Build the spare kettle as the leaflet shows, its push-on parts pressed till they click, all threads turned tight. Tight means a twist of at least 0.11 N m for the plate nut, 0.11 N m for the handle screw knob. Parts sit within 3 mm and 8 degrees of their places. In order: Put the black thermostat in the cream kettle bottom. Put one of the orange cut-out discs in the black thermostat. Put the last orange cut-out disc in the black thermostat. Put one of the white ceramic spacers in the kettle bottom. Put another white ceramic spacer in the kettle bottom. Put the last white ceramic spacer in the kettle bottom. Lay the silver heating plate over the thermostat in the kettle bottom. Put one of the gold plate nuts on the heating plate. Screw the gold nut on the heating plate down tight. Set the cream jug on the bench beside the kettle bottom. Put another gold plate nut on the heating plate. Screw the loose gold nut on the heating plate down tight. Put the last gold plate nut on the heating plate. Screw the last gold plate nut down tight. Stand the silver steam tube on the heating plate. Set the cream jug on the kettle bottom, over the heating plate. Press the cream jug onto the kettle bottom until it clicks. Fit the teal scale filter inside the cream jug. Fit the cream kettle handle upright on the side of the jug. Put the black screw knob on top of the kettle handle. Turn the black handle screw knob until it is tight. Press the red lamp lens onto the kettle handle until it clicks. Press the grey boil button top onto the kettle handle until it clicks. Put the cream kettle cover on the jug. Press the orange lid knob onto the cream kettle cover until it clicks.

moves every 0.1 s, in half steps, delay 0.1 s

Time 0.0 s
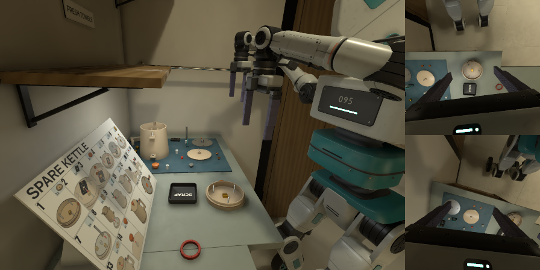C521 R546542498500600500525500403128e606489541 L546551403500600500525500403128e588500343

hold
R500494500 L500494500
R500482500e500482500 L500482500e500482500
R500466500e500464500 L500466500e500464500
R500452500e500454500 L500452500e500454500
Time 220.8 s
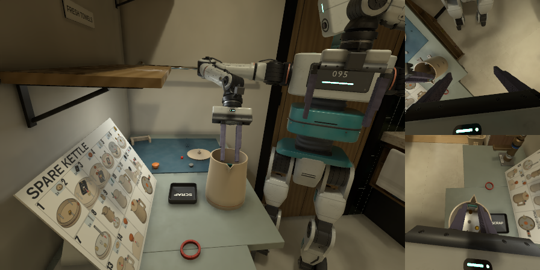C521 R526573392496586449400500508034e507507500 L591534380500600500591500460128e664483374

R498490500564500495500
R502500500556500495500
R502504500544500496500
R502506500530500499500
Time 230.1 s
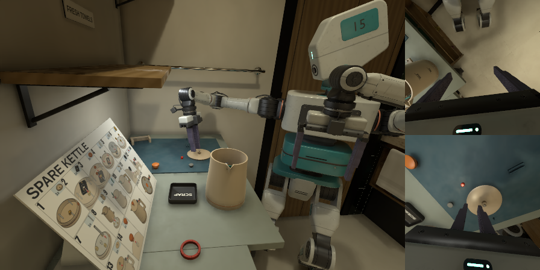C521 R497602473519597487557500582030e527554542 L591573380500600500591500460128e664522374

R459498524494576496500
R445496531492576496500
R430492541492576498500e521512517
R420490544494578498500e515510511
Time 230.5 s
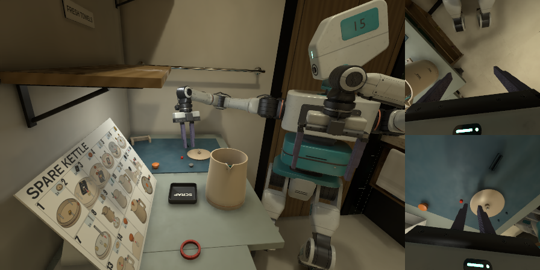C521 R490602478513596475590500544030e533555548 L591573380500600500591500460128e664522374

R416490542494578500500e510504508
R414488542492576502500e506498506
R414486542492576502500e502500502
R414488544492576504500
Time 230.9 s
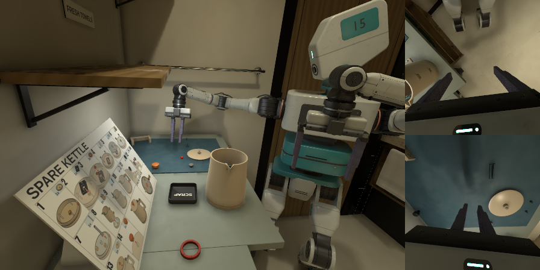C521 R470599489494594466598500480030e535557550 L591573380500600500591500460128e664522374

R412490544494576506500
R410494550494570506500
R406494553496560506500
R401498559498544504500
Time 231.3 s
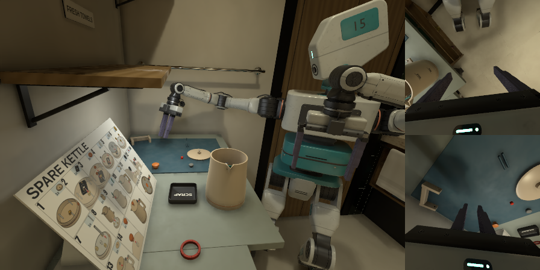C521 R450597499473592471572499431030e535556549 L591573380500600500591500460128e664522374

R395504561498528502500e450490452
R401508561500518502500e449492444
R411510556500514504500
R422510550502512504500
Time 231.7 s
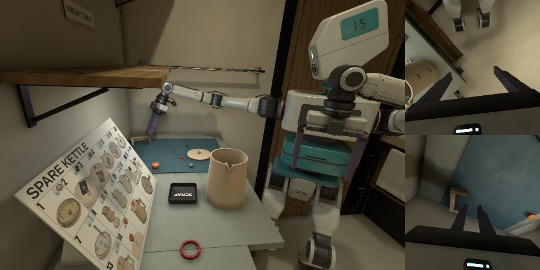C521 R429597512465591477553498415030e525553540 L591573380500600500591500460128e664522374

R438512539502510504500
R451516528502508502500
R471522517502506502500
R486526507502504502500
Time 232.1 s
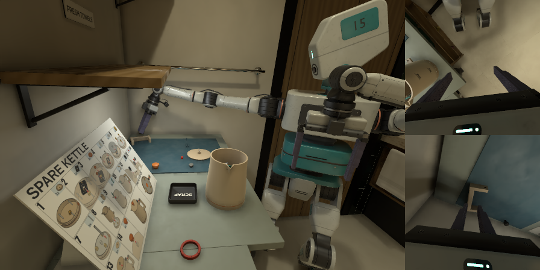C521 R415600522462590480545499411030e514548524 L591573380500600500591500460128e664522374

R494518504
hold
hold
hold
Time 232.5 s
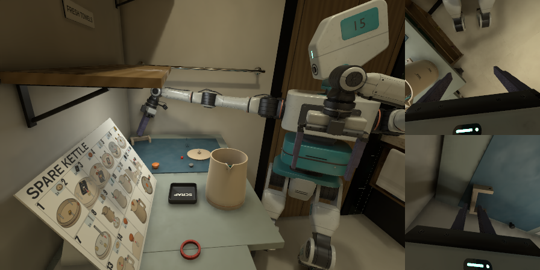C521 R413604523461590481543500410030e513548522 L591573380500600500591500460128e664522374

hold
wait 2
R502506500
R502514500
R500524500
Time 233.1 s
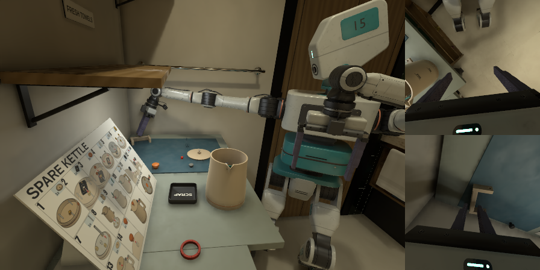C521 R413604523461590481544500410030e514549523 L591573380500600500591500460128e664522374

R498532498
R500532498
R500524500
R500514500
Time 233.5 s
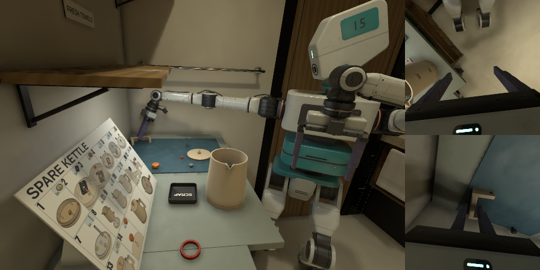C521 R413610522461590481544500410030e514550523 L591573380500600500591500460128e664522374

R500506500500500500470
hold
hold
hold
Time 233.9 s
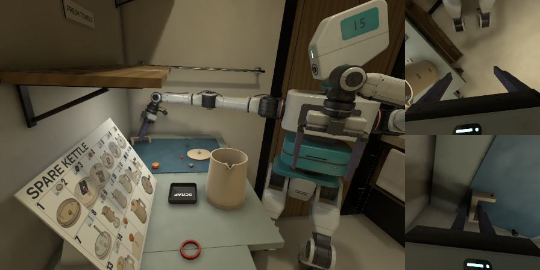C521 R413612523461590481544500410030e514550523 L591573380500600500591500460128e664522374

hold
hold
R500498498
R500488498
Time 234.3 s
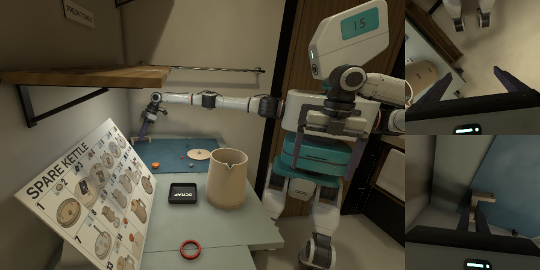C521 R413612523461590481544500410015e514550523 L591573380500600500591500460128e664522374

R502478498500496500500
R511470487500480500500
R523466471498464502500
R540472450500450500500
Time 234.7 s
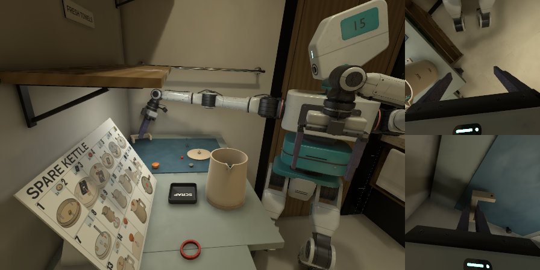C521 R415607520463590477553500415015e514549523 L591573380500600500591500460128e664522374

R555482433500438500500
R562488421500430500500
R566492417498428498500
R570496410498430498500
